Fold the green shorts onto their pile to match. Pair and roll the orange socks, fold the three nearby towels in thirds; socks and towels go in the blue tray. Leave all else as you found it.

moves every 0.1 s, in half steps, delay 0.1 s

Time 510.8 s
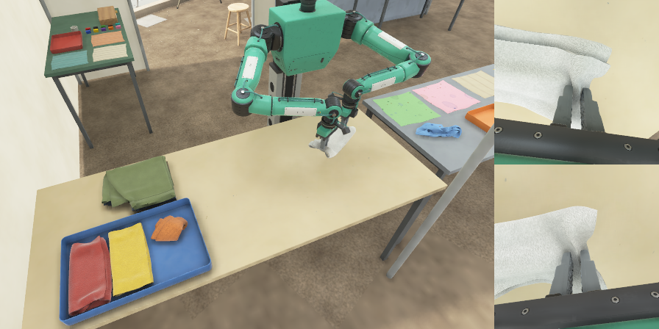C546 R587732507500600500437500422011e495674521 L615731542500600500563500578011e697671583

R507486455499468501500 L466488482500468500500
R508486456497468500500 L465488481500468500500
R508488456497468500500 L464490480500468500500
R508490459499468501500 L464492480501468499500
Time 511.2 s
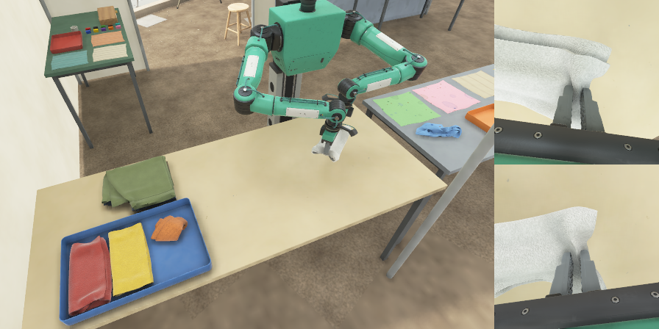C546 R588729497500600500457500410011e498671520 L607728537500600499543501590011e690671578

R509494461500468500500 L464494477501468499500
R509494461499468499500 L462496475500468500500
R511494462497468500500e526490495 L464498474499468501500
R511494465497468500500e530488493 L464498474500468500500
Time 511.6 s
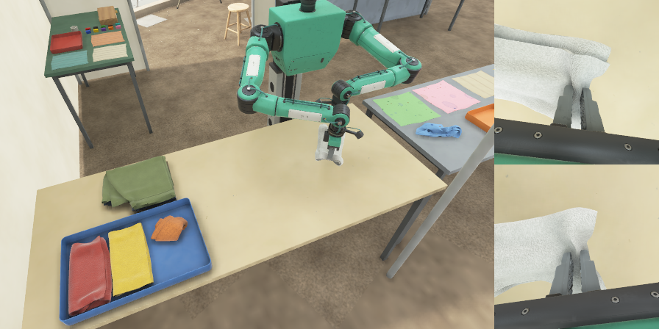C546 R590728487500600500482500402011e503669519 L598727531500600500518500598011e682672573

R512496466500468500500e527490496 L462498472500470500500
R511498468500470500500 L461498471500470500500
R511498468497468500500 L461500468500468500500
R510498470497468500500 L462500467500468500500e457500481
